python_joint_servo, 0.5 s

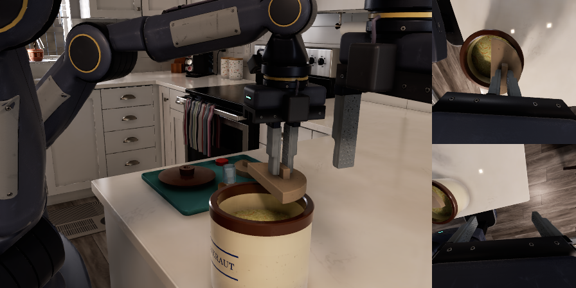R joints 48 9 37 67 -26 101 -13, 389 -447 275, -1 0 -100, -8 -100 0, 110. L joints -55 65 -15 29 0 102 127, 449 -206 200, 0 1 -100, 99 -16 -1, 12. Torso joints 506. Base. Camera 104 -675 400, 43 86 -28, 89 -45 0
right.servo_j([0.833, 0.156, 0.638, 1.169, -0.445, 1.757, -0.222])
right.gripper.move(0.110)
left.servo_j([-0.957, 1.134, -0.268, 0.513, -0.003, 1.778, 2.222])
left.gripper.move(0.012)
torso.move(0.506)
base.move(0.000, 0.000, 0.000)

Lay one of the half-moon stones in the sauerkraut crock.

left.servo_j([-0.963, 1.103, -0.267, 0.642, -0.002, 1.670, 2.218])
left.gripper.move(0.000)
